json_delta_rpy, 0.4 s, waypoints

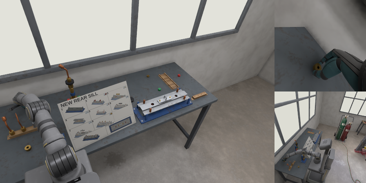R 681 173 20, 1 0 -100, 100 10 1, 10, tips 13 23 105, 13 55 105, 5 37 55. Base. Camera -352 -79 960, 63 -38 -67, -46 -88 7

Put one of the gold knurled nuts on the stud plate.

{"arm": {"position": {"x": -7.7, "y": 4.4, "z": 87.8}, "grip": 0.00, "thumb": {"thumb_x": 1.1, "thumb_y": 12.7, "thumb_z": -3.2}, "index": {"index_x": 1.4, "index_y": -11.7, "index_z": -2.8}, "middle": {"middle_x": 0.0, "middle_y": 0.0, "middle_z": -1.7}}}
